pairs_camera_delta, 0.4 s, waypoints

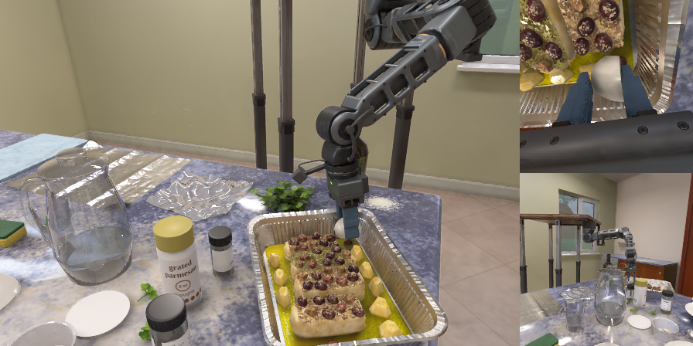R 188 116 827, 16 93 34, -9 -33 94, 37. Camera 528, -4 -90 -43

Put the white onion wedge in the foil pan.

position x=+0 y=+10 z=+5 rotation rx=-0.1 ry=+0.0 rz=+0.1 grip=-2
